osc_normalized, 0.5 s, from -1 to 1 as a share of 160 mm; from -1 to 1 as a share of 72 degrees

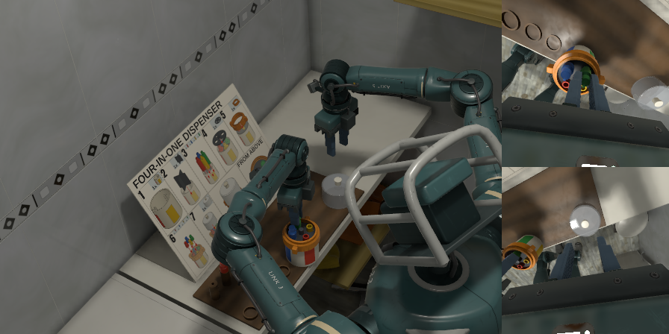R 549 -270 190, -1 0 -100, 13 -99 0, 38. L 491 -78 125, -1 1 -100, 52 -86 -1, 13. Base. Camera -467 706 1450, 60 -42 -68, -64 -76 -9

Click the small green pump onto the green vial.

[0.000, 0.000, 0.000, 0.000, 0.000, 0.000, 0.31, 0.009, -0.005, -0.005, -0.004, -0.008, 0.000, 0.85, 0.000, 0.000, 0.000]
